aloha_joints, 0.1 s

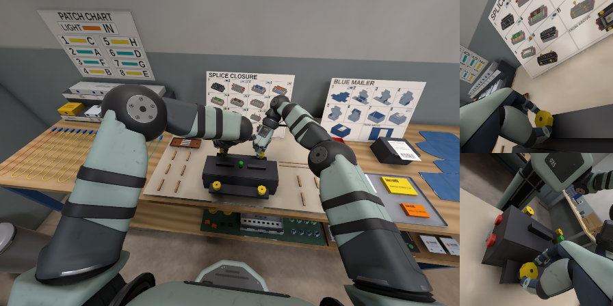R joints 100 -1 30 27 -15 -101 -116, 565 -77 101, 0 0 -100, -82 58 0, 12, tips 14 23 104, 13 58 106, 6 38 53, -8 36 47. L joints 125 -3 47 89 67 -4 29, 563 83 101, 0 0 -100, -83 -56 0, 13, tips 12 -22 104, 12 -57 105, 6 -37 53, -9 -36 47. Torso joints 675. Base. Head 6 49. Camera 133 8 586, 65 7 -75, 10 -99 0
[2.185, -0.047, 0.821, 1.547, 1.164, -0.073, 0.506, 0.16, 0.012, -0.022, 0.104, 0.012, -0.057, 0.105, 0.006, -0.037, 0.053, -0.009, -0.036, 0.047, 1.747, -0.009, 0.529, 0.476, -0.258, -1.769, -2.024, 0.15, 0.014, 0.023, 0.104, 0.013, 0.058, 0.106, 0.006, 0.038, 0.053, -0.008, 0.036, 0.047, 0.675, 0.000, 0.000, 0.000, 0.103, 0.851]

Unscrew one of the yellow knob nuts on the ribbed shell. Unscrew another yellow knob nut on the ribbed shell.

[2.184, -0.049, 0.820, 1.540, 1.163, -0.075, 0.503, 0.00, 0.013, -0.025, 0.103, 0.013, -0.054, 0.104, 0.006, -0.037, 0.053, -0.009, -0.035, 0.048, 1.746, -0.012, 0.528, 0.468, -0.253, -1.772, -2.023, 0.00, 0.013, 0.026, 0.103, 0.013, 0.054, 0.105, 0.006, 0.037, 0.054, -0.008, 0.035, 0.048, 0.676, 0.000, 0.000, 0.000, 0.103, 0.851]
